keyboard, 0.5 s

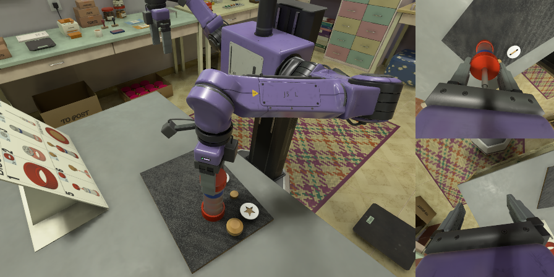R -170 301 857, 0 100 0, 52 0 -85, 94. L 8 414 338, 0 100 -1, 32 1 95, 59. Base. Camera 561, -1 66 75, 100 1 0

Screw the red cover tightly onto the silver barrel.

L> r3 e6 x10
